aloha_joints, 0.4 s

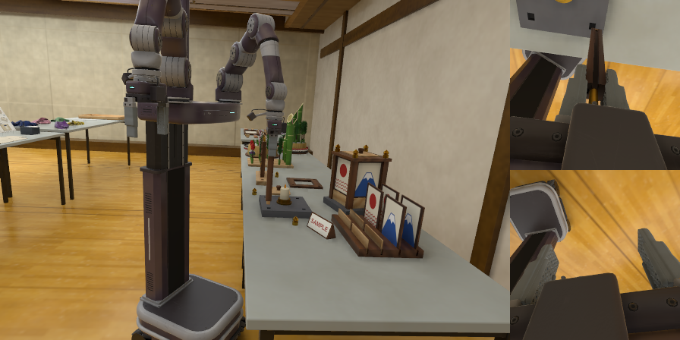R joints 60 15 28 102 0 35 -60, 239 -500 349, 0 0 -100, 0 -100 0, 94. L joints -33 51 -5 112 1 22 60, 392 -31 253, 0 -1 -100, 46 -89 1, 21. Torso joints 885. Base. Camera 852 -1106 443, -43 88 -22, 89 45 5
[-0.580, 0.889, -0.090, 1.955, 0.016, 0.382, 1.045, 0.23, 1.049, 0.255, 0.488, 1.789, -0.001, 0.611, -1.049, 1.00, 0.885, 0.000, 0.000, 0.000]

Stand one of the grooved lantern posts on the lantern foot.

[-0.562, 0.894, -0.075, 1.970, 0.004, 0.340, 1.030, 0.00, 1.049, 0.256, 0.487, 1.787, -0.001, 0.612, -1.049, 1.00, 0.885, 0.000, 0.000, 0.000]
